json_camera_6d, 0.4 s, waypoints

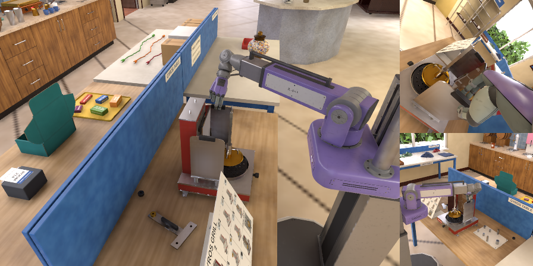R 91 -134 1341, -16 77 61, -23 58 -79, 23, tips 15 28 122, 24 66 123, 6 67 123, -8 30 74, -17 31 65. Base. Camera 1021, -1 -81 -59
{"arm": {"position": [0.091, -0.134, 1.341], "rotation": [0.961, 0.263, -0.088, -0.230, 0.575, -0.785], "gripper": 0.023, "thumb": [0.015, 0.028, 0.122], "index": [0.024, 0.066, 0.123], "middle": [0.006, 0.067, 0.123], "ring": [-0.008, 0.030, 0.074], "little": [-0.017, 0.031, 0.065]}, "base": [0.000, 0.000, 0.000]}

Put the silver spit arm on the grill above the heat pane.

{"arm": {"position": [0.098, -0.191, 1.349], "rotation": [0.935, 0.317, -0.160, -0.321, 0.562, -0.762], "gripper": 0.024, "thumb": [0.015, 0.028, 0.121], "index": [0.024, 0.066, 0.122], "middle": [0.006, 0.067, 0.123], "ring": [-0.008, 0.031, 0.078], "little": [-0.018, 0.032, 0.070]}, "base": [0.000, 0.000, 0.000]}
